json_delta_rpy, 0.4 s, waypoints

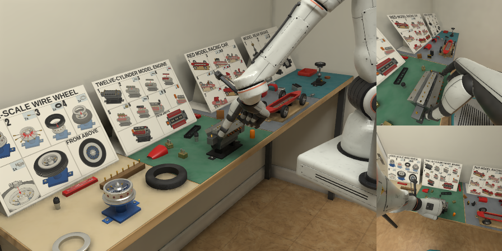R 447 204 102, 48 13 -87, 24 -97 -1, 86, tips 21 -5 177, 21 141 178, 9 64 89, -14 61 80, -31 59 72. Base. Camera -488 1078 641, 75 -54 -38, -60 -80 -5

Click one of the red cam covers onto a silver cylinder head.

{"arm": {"position": {"x": 18.4, "y": -15.9, "z": 48.0}, "rotation": {"roll": -4.6, "pitch": 1.7, "yaw": 8.1}, "grip": 0.71, "thumb": {"thumb_x": 0.0, "thumb_y": -9.0, "thumb_z": -1.0}, "index": {"index_x": 0.9, "index_y": 6.1, "index_z": -1.3}, "middle": {"middle_x": 0.0, "middle_y": -1.1, "middle_z": 13.2}, "ring": {"ring_x": 0.1, "ring_y": -3.1, "ring_z": 11.4}, "little": {"little_x": 1.0, "little_y": -2.8, "little_z": 6.1}}}
